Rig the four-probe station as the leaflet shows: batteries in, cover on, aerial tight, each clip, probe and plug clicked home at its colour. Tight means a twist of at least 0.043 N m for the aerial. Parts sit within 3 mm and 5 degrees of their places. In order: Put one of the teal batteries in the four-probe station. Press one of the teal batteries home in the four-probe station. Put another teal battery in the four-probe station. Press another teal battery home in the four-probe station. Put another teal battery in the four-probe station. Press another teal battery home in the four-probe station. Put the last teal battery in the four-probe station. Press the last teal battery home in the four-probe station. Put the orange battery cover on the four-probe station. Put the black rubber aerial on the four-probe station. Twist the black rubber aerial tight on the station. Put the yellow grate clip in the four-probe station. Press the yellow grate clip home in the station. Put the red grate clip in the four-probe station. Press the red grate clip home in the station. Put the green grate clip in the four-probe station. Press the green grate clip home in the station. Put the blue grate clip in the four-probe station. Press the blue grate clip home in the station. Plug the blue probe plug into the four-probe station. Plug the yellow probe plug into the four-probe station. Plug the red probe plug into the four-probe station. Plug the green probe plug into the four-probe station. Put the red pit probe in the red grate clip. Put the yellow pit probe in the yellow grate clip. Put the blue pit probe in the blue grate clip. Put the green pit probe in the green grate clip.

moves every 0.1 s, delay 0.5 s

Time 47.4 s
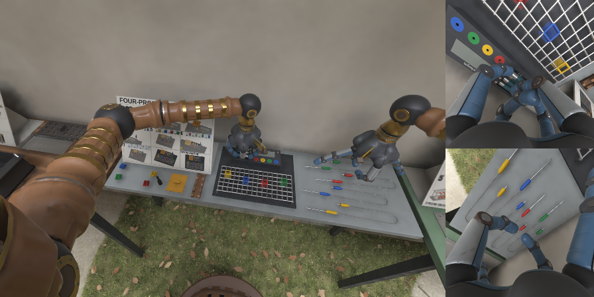C550 R627658357500600500515500599015t500482663i646500658m500518663r354500658e671574263 L525677390501600505483505402000t500486657i532500681m500525613r468500680e423600358

hold
L498499499
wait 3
Li509500500r491500500
Lt500499499
Lt500499500i508500499r491500499
Li505500499r494500500
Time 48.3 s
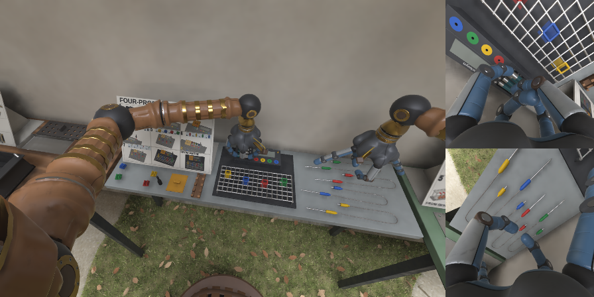C550 R627658357500600500515500599015t500482663i646500658m500518663r354500658e671574263 L524677390501600505483505402000t500486657i532500681m500524613r468500680e423600358

Lt500499501i501500499r499500500
Lt500500501i499500499r501500500
Lt500500501
hold
Lt500497496
Lt500496495
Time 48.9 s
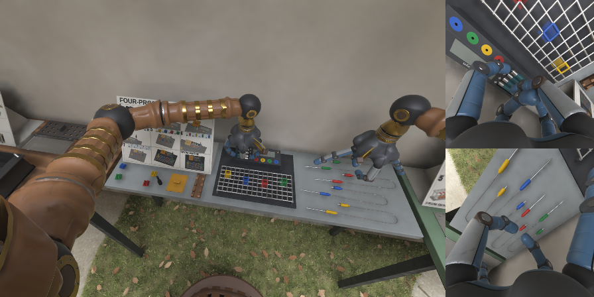C550 R627658357500600500515500599015t500482663i646500658m500518663r354500658e671574263 L524677390501600505483505402000t500486658i541500679m500525613r459500679e423600358

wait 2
L496493500
L492489501
L484492502e488493499
L477497503t500499499
L478502504t500499500
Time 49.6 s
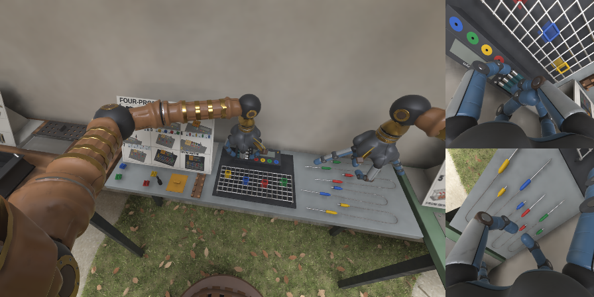C550 R627658357500600500515500599015t500482663i646500658m500518663r354500658e671574263 L524677390501600505483505402000t500487657i540500679m500524613r460500679e423600358

L485507502t500499501
L493509501
L498509500t500500501
L500508499t500499500
L499509499t500497496i502499501
